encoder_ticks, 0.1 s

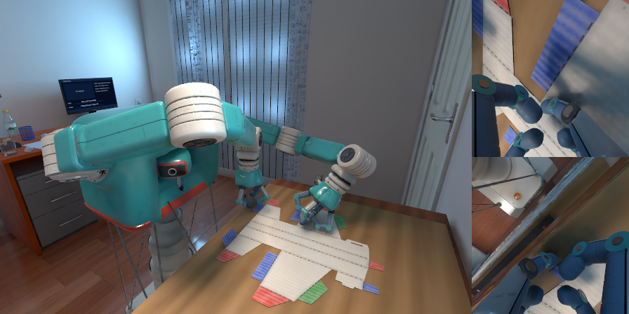R joints 115 16 -93 102 105 -65 106, 314 65 820, 0 1 -100, 100 -3 0, 5, tips 0 1 122, 19 0 91, 0 19 91, -19 0 91. L joints 77 23 -52 57 102 -104 -56, 484 57 817, -49 -31 -81, 17 88 -44, 1, tips 0 -5 120, 19 0 91, 0 -19 91, -19 0 91. Torso joints 313. Base. Camera 615 -522 1220, -48 81 -34, 87 50 -3
3359,2232,990,3211,3240,1303,3254,5,0,1,122,19,0,91,0,19,91,-19,0,91,2928,2310,1460,2701,3212,868,1407,1,0,-5,120,19,0,91,0,-19,91,-19,0,91,313,0,0,2048

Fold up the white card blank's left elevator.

3357,2233,987,3210,3238,1304,3252,7,0,0,123,20,0,91,0,20,91,-20,0,91,2926,2307,1457,2698,3209,870,1406,8,0,2,125,19,0,91,0,-19,91,-19,0,91,312,0,0,2048
